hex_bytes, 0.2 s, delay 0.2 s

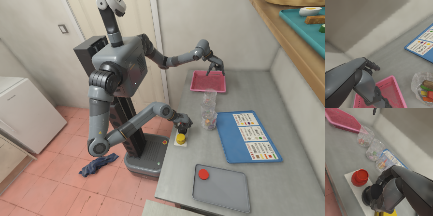R 35 720 573, 1 100 1, 99 -1 17, 43, tips 17 14 123, 26 75 125, 6 74 124, -14 43 56. L 311 592 924, 0 100 0, -100 0 8, 69, tips 17 13 122, 29 -101 125, 6 -44 75, -13 -40 66. Base. Camera 780, -9 69 72, 99 13 0

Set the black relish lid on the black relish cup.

806802829800800800B43800800800800800800800800800800800800800800800800800800476800800800800800800800800800800800800800800800
